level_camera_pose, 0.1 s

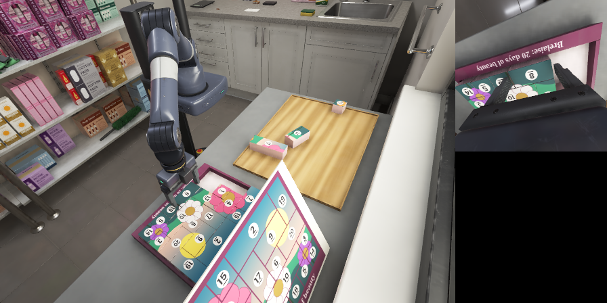R -194 594 453, 1 100 1, 59 -1 81, 93. Base. Camera 653, -7 69 72, 99 10 0
R452648363501600501559499581093 B500500500

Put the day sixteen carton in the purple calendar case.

R452648364501600500559500581101
